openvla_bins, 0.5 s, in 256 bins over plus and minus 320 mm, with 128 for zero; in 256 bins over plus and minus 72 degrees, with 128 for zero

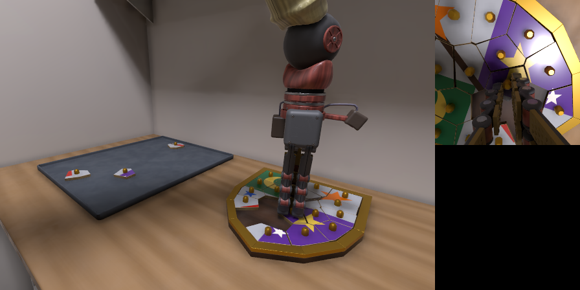R 138 109 422, -2 96 29, -27 28 -92, 11. Base. Camera 265, 1 -96 -29

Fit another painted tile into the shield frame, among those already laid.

128 128 128 128 128 128 46 128 128 128
